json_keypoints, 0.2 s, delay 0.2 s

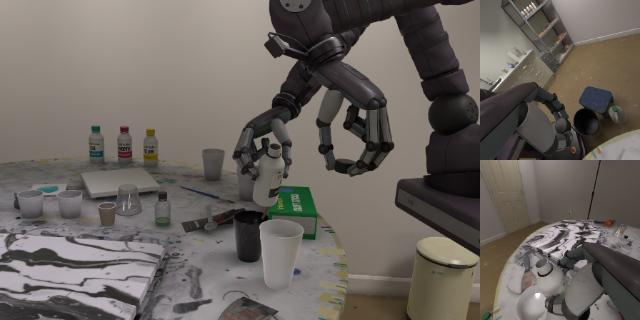R 596 -78 216, 6 56 -83, 100 -9 1, 43, tips 15 11 140, 24 69 141, 6 70 141, -10 36 58, -23 36 52. L 572 170 303, 0 0 -100, 64 -77 0, 22, tips 16 -22 139, 24 -56 140, 6 -60 141, -10 -36 57, -23 -36 51. Camera 916 749 484, -29 -92 -27, -96 29 4
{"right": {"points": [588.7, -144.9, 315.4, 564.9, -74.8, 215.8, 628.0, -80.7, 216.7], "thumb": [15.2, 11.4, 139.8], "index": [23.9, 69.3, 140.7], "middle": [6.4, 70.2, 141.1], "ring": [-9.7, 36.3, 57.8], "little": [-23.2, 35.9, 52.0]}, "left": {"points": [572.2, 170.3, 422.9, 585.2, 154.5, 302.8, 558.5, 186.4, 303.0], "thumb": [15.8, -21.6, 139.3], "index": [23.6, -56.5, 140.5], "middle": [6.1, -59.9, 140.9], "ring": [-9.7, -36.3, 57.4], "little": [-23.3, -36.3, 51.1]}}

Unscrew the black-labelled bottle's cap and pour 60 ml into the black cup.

{"right": {"points": [606.0, -205.4, 296.1, 582.1, -171.1, 181.0, 630.6, -171.7, 181.0], "thumb": [18.4, 58.5, 125.7], "index": [21.0, 42.1, 131.9], "middle": [5.4, 43.0, 130.4], "ring": [-9.7, 36.4, 57.9], "little": [-23.2, 36.0, 52.1]}, "left": {"points": [572.1, 169.9, 422.9, 580.3, 159.9, 302.9, 563.3, 180.2, 303.0], "thumb": [17.1, -31.7, 137.3], "index": [22.3, -50.9, 138.3], "middle": [6.2, -53.8, 138.2], "ring": [-9.7, -36.2, 57.5], "little": [-23.3, -36.2, 51.2]}}
